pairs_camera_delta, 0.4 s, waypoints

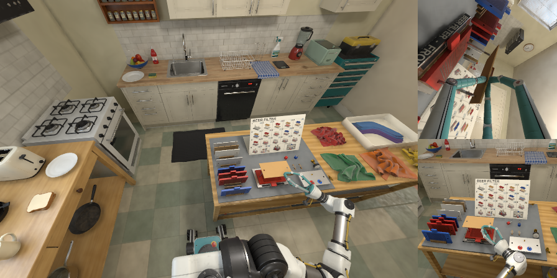R 485 226 883, -79 -53 31, 7 -58 -81, 0, tips 0 -9 199, 4 3 199, -4 3 199. Base. Camera 992, -1 -61 -79

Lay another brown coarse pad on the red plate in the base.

position x=+0 y=+6 z=+6 rotation rx=+0.0 ry=-0.1 rz=+0.0 grip=+7 thumb thumb_x=+0 thumb_y=+12 thumb_z=-4 index index_x=-16 index_y=-9 index_z=-8 middle middle_x=+16 middle_y=-9 middle_z=-8 | base forward=+0 left=+0 turn_left=+0.0
